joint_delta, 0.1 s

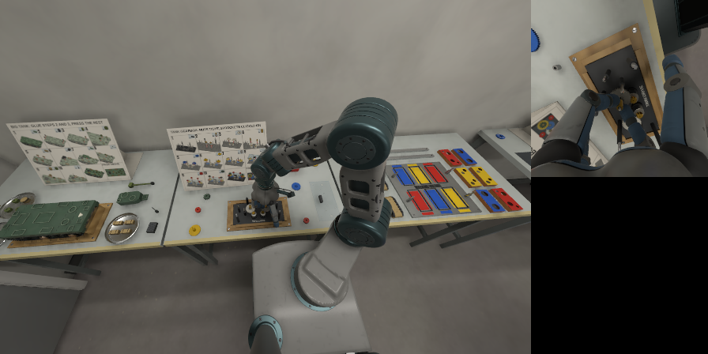R joints 45 -100 17 127 0 36 -58, 353 135 73, 0 0 -100, -39 92 0, 5, tips 0 -12 157, 98 0 156, 0 12 157, -99 0 156. Torso joints 574. Base. Camera 12 158 755, 58 -4 -82, -7 -100 0

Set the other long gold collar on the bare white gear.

R500500503501500496500495t500500500i500500500m500500500r500500500 B500500500
